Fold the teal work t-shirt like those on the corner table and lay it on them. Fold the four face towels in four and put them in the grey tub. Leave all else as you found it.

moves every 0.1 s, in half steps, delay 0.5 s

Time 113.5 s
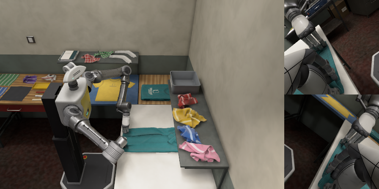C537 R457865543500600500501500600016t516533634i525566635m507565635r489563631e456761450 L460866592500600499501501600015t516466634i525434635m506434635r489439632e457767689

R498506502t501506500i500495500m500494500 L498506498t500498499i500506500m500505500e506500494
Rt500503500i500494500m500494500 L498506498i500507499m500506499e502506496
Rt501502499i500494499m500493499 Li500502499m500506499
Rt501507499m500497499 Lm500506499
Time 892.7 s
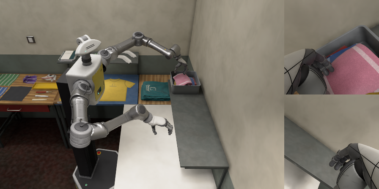C537 R530750481520598500598480500069t512508634i525594635m507594635r489594631e423697427 L585757668479598496404479484069t512492634i525407635m507406635r489406631e489692705

L498510500
L498508500
L500508500e507500491
L500510500
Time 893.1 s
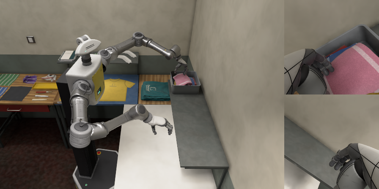C537 R530750481520598500598480500069t512508634i525594635m507594635r489594631e423697427 L585759668479598496404479484069t512492634i525407635m507406635r489406631e489693704

L500510500
L500510502
L500510502
L498510500
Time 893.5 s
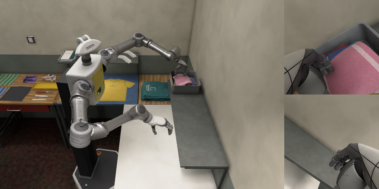C537 R530750481520598500598480500069t512508634i525594635m507594635r489594631e423697427 L585761668479598496404479484069t512492634i525407635m507406635r489406631e490694704

L498510500
hold
Lm500499501
L498500498i500499501
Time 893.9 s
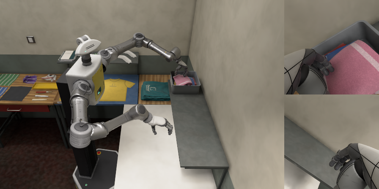C537 R530750481520598500598480500069t512508634i525594635m507594635r489594631e423697427 L586764668480598496404479484069t512492634i525407635m507407635r489406631e490694703

hold
hold
L498502500i500499500
L500504500
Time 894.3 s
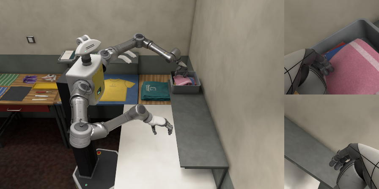C537 R530750481520598500598480500069t512508634i525594635m507594635r489594631e423697427 L586766669480598496404479484069t512492634i525407635m507407635r489406631e491695703

L500506500
L500506500
L498506500i501498499m500499499
L498506500
L500508500i501497499
L500508500
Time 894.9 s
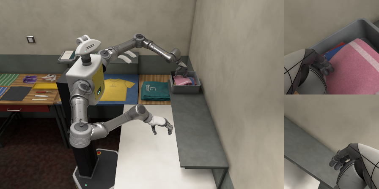C537 R530750481520598500598480500069t512508634i525594635m507594635r489594631e423697427 L587766668480598496403479484069t512492634i524407636m507407636r489406631e491696703

hold
L498502502m499498501
hold
Li501496501
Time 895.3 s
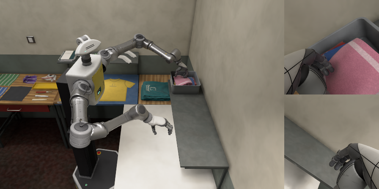C537 R530750481520598500598480500069t512508634i525594635m507594635r489594631e423697427 L587767668480598496403480484069t512492634i525407635m507407635r489406631e491696703

hold
Lm500497501
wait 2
L498494502
L498484502
L498480502m501498500
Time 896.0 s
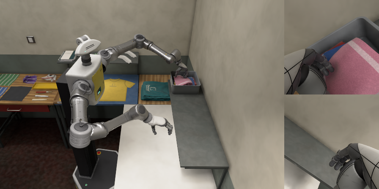C537 R530750481520598500598480500069t512508634i525594635m507594635r489594631e423697427 L587768668480598496403480484069t512492634i525407636m506407635r489406631e491697702

L498478500
L498476500
L498476500i500498499m500499499
L496476500m500501499
L496476500i500500499
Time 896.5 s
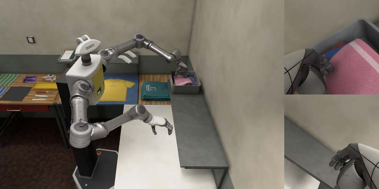C537 R530750481520598500598480500069t512508634i525594635m507594635r489594631e423697427 L587766668480598496403480484070t512492634i525406636m506406636r489406631e491696703

L498476500i500502500
L498476500
L496476500
L496474498
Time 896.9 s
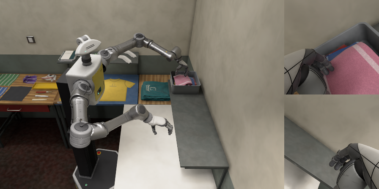C537 R530750481520598500598480500069t512508634i525594635m507594635r489594631e423697427 L587762668480598496404479484071t512492634i525404635m507405635r489406631e491694703

L488470495500502498500
L479464489502506496500
L473460486502506496500
L473460484500506496500e488478507
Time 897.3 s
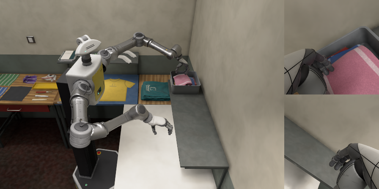C537 R530750481520598500598480500069t512508634i525594635m507594635r489594631e423697427 L587757668480598496404479484070t512492634i525406635m507406635r489406631e491692703

L475460484500506498500
L475460486500506498500
L475460484500506496500
L475460484
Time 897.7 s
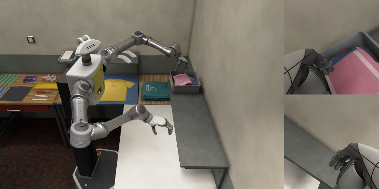C537 R530750481520598500598480500069t512508634i525594635m507594635r489594631e423697427 L585750667482598498403481486070t512492634i525406635m507406635r489406631e488690704

L475462486500504498500
L477464488500506498500
L483476493
L492490497500502500500
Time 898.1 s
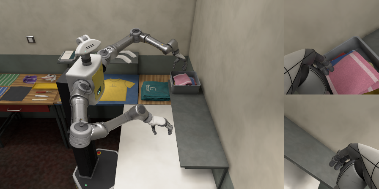C537 R530750481520598500598480500069t512508634i525594635m507594635r489594631e423697427 L580742663484599498402484490070t512492634i525406635m507406635r489406631e485685707

hold
hold
hold
hold
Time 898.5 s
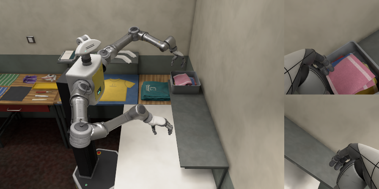C537 R530750481520598500598480500069t512508634i525594635m507594635r489594631e423697427 L575734661487599499401487494070t512492634i525406635m507406635r489406631e481682709

L509510489500498500500
L521524478500496502500
L526532472500496504500
L528530472500496504500
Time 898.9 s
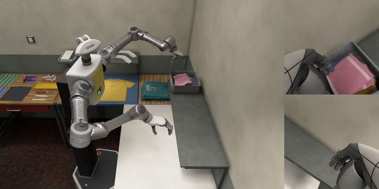C537 R530750481520598500598480500069t512508634i525594635m507594635r489594631e423697427 L575734660486599499401486494070t512492634i525406635m507406635r489406631e481682709

L526528472500496502500
L522528472498496502500
L522528474498496502500e537512463
L524528476500496502500
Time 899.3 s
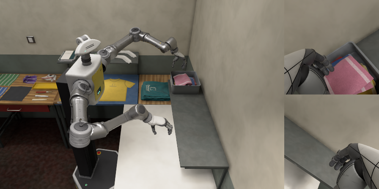C537 R530749481520598500598480500069t512508634i525594635m507594635r489594631e423697427 L578738657485599499401485492070t512492634i525406635m507406635r489406631e484683707

L524528474500498502500
L522530474500498502500
L515526485
L506522496500498500500
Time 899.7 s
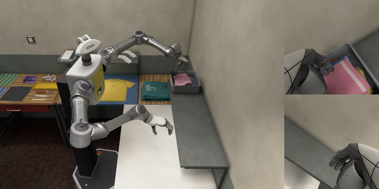C537 R530750481520598500598480500069t512508634i525594635m507594635r489594631e423697427 L584745651482598498402482490070t512492634i525406635m507406635r489406631e491687701

L498520502
L496520502
L498522502
L500520500
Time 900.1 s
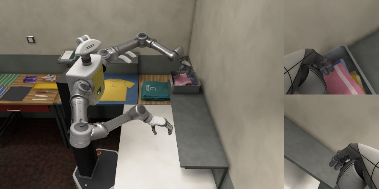C537 R530750481520598500598480500069t512508634i525594635m507594635r489594631e423697427 L590751646480598497403479488070t512492634i525406635m507406635r489406631e498690694

L500512500
hold
hold
hold
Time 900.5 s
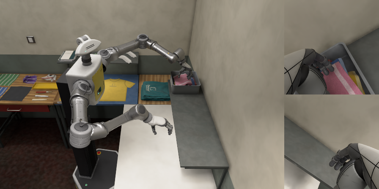C537 R530749481520598500598480500069t512508634i525594635m507594635r489594631e423697427 L590756646479598497403479487070t512492634i525406635m507406635r489406631e499692692

hold
L498504500
L498508500
L498510500
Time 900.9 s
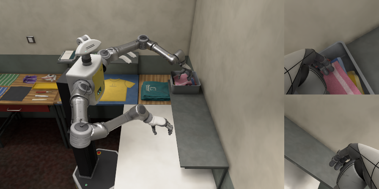C537 R530750481520598500598480500069t512508634i525594635m507594635r489594631e423697427 L591759646479598497403479487070t512492634i525406635m507406635r489406631e500694692

L498510500
L498510502
L498510502
L498510500
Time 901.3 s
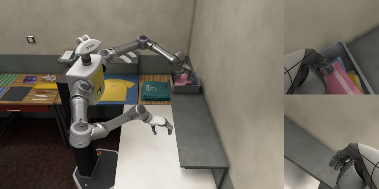C537 R530750481520598500598480500069t512508634i525594635m507594635r489594631e423697427 L591759646480598497403479487070t512492634i525406635m507406635r489406631e500694692

L498510500
L500510502
L498510502
L498510500
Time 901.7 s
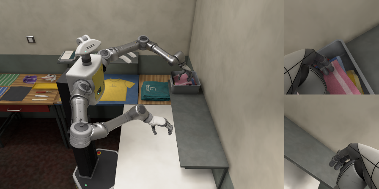C537 R530750481520598500598480500069t512508634i525594635m507594635r489594631e423697427 L591762646480598497403479487070t512492634i525406635m507406635r489406631e500696692

L498512500m499501501
L498512500
L498510500
L498510500i499501500
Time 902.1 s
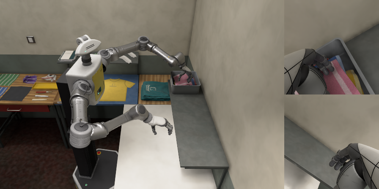C537 R530750481520598500598480500069t512508634i525594635m507594635r489594631e423697427 L591764646480598497403479487070t512492634i525406635m507406635r489406631e500697692

L498512502
L498512502i500501501
L498512502r500499500
L496510502
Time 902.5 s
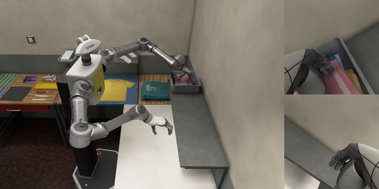C537 R530750481520598500598480500069t512508634i525594635m507594635r489594631e423697427 L591767646480598497403480487070t512492634i525406635m506406636r489406631e500698691

Lm501500500
hold
hold
hold
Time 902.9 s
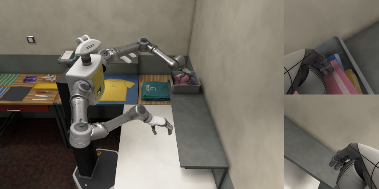C537 R530750481520598500598480500069t512508634i525594635m507594635r489594631e423697427 L592769645480598497403480487069t512492634i525406636m506406636r489406631e501700691

hold
L496492502i500500499
L496482502
L496478502m500500499r499498500e504488494
L496476502e505484492
L496474502m499500500
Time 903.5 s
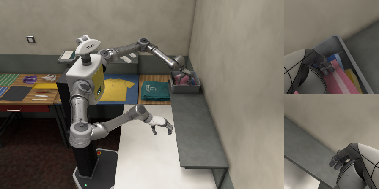C537 R530750481520598500598480500069t512508634i525594635m507594635r489594631e423697427 L592769645480598497403480487069t512492634i525407636m507406635r489406631e501700691

L496474502
L498474500r501500500
L498474500r501501500
L498474502
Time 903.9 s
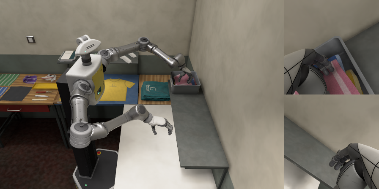C537 R530750481520598500598480500069t512508634i525594635m507594635r489594631e423697427 L592766645480598497403480487069t512492634i525406635m507406635r488406631e501698691

L498474502
L498474500
L494474500
L480470507500500498500
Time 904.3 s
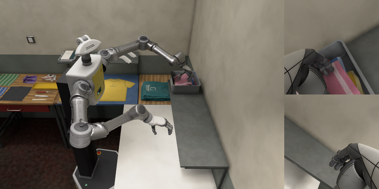C537 R530750481520598500598480500069t512508634i525594635m507594635r489594631e423697427 L592761646480598497403480487069t512492634i525407635m506406635r489405631e500695691

L465464513
L457462517502500496500
L457462517
L459464517500500498500
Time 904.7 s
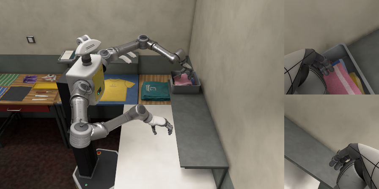C537 R530750481520598500598480500069t512508634i525594635m507594635r489594631e423697427 L592756646480598497403479487069t512492634i525407635m506406635r489405631e500693691

L461464515500502498500
L461464515500500498500
L459462515500500498500e473476520
L459462515500500496500
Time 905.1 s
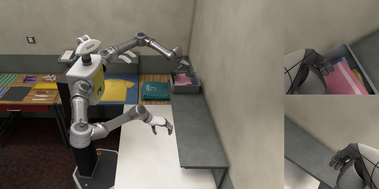C537 R530750481520598500598480500069t512508634i525594635m507594635r489594631e423697427 L585749648483598498402482487069t512492634i525407635m506406635r489405631e495689697

L461464515
L475478510
hold
hold
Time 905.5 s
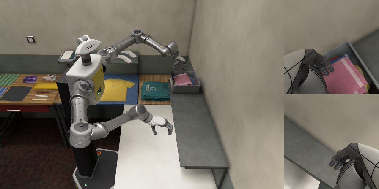C537 R530750481520598500598480500069t512508634i525594635m507594635r489594631e423697427 L577741652485599498402485487069t512492634i525407635m506406635r489405631e488685704

L500500500
hold
hold
L478496508500500502500t499503500i500496500m500497500r500497500
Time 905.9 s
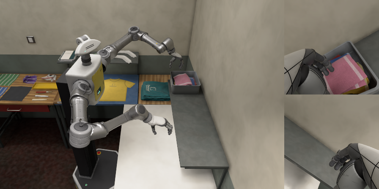C537 R530749481520598500598480500069t512508634i525594635m507594635r489594631e423697427 L571735654487599498402487487069t512492634i525407635m506406635r489405631e482681709

L465498513500498504500t499507500i500493500m500493500r500493500
L461498515498498506500t498510499i500490500m500490500r500491500
L461498515499498508500t498511499i500490500m500489500r500490500
L463498515499498508500t499508500m500492500r500492500
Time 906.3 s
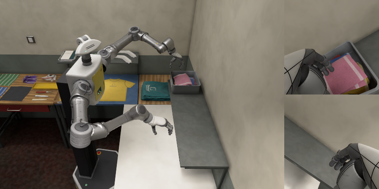C537 R530750481520598500598480500069t512508634i525594635m507594635r489594631e423697427 L571736654486599498402486487069t512492634i525407635m506406635r489405631e482681709

L463500515499498508500i500496500
L461500515499498508500
L461498515499496508500
L463500515498498506500
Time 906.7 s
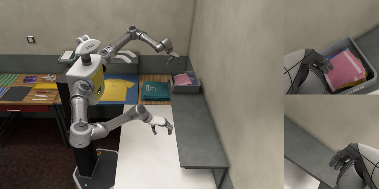C537 R530750481520598500598480500069t512508634i525594635m507594635r489594631e423697427 L565735657483599497402483486087t510500634i525397635m506398635r489397631e478680711

L465504515498498506500
L467504514499498508500
L467504514499498508500
L469504514499498508500
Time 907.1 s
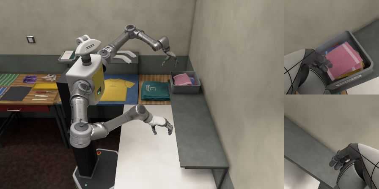C537 R530750481520598500598480500069t512508634i525594635m507594635r489594631e423697427 L557735660478597496404477485099t509506634i525391635m506392635r489391631e473679714

L467504514499498508500
L467504514500498506500
L469502512500498506500
L478500508498498504500
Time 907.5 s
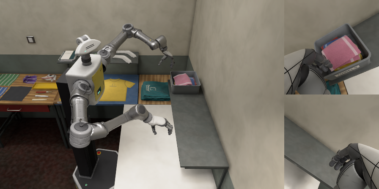C537 R530750481520598500598480500069t512508634i525594635m507594635r489594631e423697427 L550736663473596495405472483099t509506634i525391635m506392635r489391631e468678717

L492500503
hold
hold
hold
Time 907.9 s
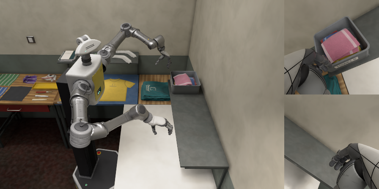C537 R530750481520598500598480500069t512508634i525594635m507594635r489594631e423697427 L543738666468595494407468482099t509506634i525391635m506392635r489391631e463678719

hold
hold
hold
hold
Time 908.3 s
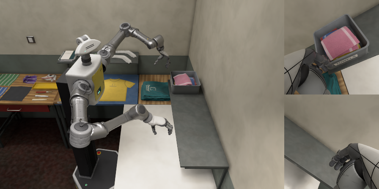C537 R530750481520598500598480500069t512508634i525594635m507594635r489594631e423697427 L541738667467594493408466481099t509506634i525391635m506392635r489391631e462677720

hold
hold
hold
hold
hold
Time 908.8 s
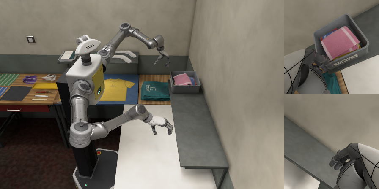C537 R530750481520598500598480500069t512508634i525594635m507594635r489594631e423697427 L541738667467594493408466481099t509506634i525391635m506392635r489391631e462677720

hold
hold
hold
hold
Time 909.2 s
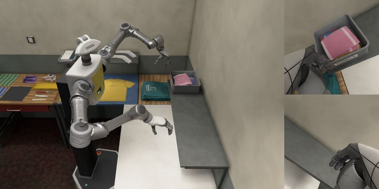C537 R530750481520598500598480500069t512508634i525594635m507594635r489594631e423697427 L541738667467594493408466481099t509506634i525391635m506392635r489391631e462677720

hold
hold
